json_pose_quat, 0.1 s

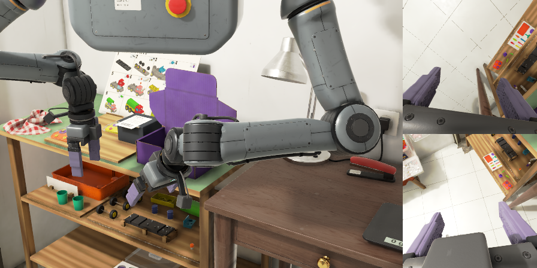R -20 30 165, 43 48 -76, 74 -67 0, 94. L 167 264 131, 0 0 -100, 100 -7 0, 94. Base. Camera -1016 -261 718, 91 16 -37, 17 -98 0
{"right": {"position": [-0.020, 0.030, 0.165], "rotation": [0.140, -0.859, -0.381, -0.314], "gripper": 0.094}, "left": {"position": [0.167, 0.264, 0.131], "rotation": [0.001, -0.732, -0.681, 0.002], "gripper": 0.094}, "base": [0.000, 0.000, 0.000]}

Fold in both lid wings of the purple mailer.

{"right": {"position": [0.007, 0.028, 0.172], "rotation": [0.136, -0.865, -0.374, -0.306], "gripper": 0.089}, "left": {"position": [0.193, 0.261, 0.136], "rotation": [-0.014, -0.741, -0.672, -0.004], "gripper": 0.089}}
